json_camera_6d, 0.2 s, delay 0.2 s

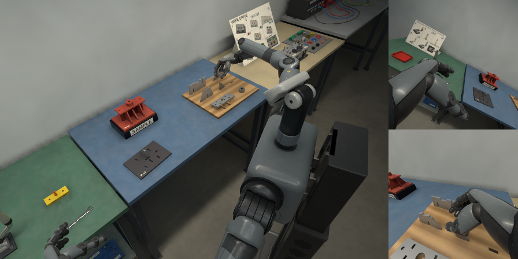R 152 -327 1514, -39 89 22, -74 -45 50, 24, tips 17 26 124, 25 67 125, 6 67 125, -13 40 66. L -294 276 658, 29 -23 93, 96 9 -28, 96, tips 17 13 122, 29 -106 123, 6 -107 125, -18 -107 121. Base. Camera 954, -4 -71 -70
{"right": {"position": [0.152, -0.327, 1.514], "rotation": [-0.542, -0.032, -0.840, -0.743, -0.450, 0.496], "gripper": 0.024, "thumb": [0.017, 0.026, 0.124], "index": [0.025, 0.067, 0.125], "middle": [0.006, 0.067, 0.125], "ring": [-0.013, 0.040, 0.066]}, "left": {"position": [-0.294, 0.276, 0.658], "rotation": [0.019, -0.969, -0.245, 0.956, 0.089, -0.278], "gripper": 0.096, "thumb": [0.017, 0.013, 0.122], "index": [0.029, -0.106, 0.123], "middle": [0.006, -0.107, 0.125], "ring": [-0.018, -0.107, 0.121]}, "base": [0.000, 0.000, 0.000]}

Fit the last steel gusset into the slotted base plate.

{"right": {"position": [0.166, -0.314, 1.550], "rotation": [-0.557, -0.092, -0.825, -0.699, -0.485, 0.526], "gripper": 0.024, "thumb": [0.017, 0.026, 0.124], "index": [0.025, 0.067, 0.125], "middle": [0.006, 0.067, 0.125], "ring": [-0.013, 0.040, 0.066]}, "left": {"position": [-0.295, 0.276, 0.658], "rotation": [0.019, -0.969, -0.244, 0.956, 0.089, -0.278], "gripper": 0.096, "thumb": [0.017, 0.013, 0.122], "index": [0.029, -0.106, 0.124], "middle": [0.006, -0.107, 0.125], "ring": [-0.018, -0.107, 0.121]}, "base": [0.000, 0.000, 0.000]}
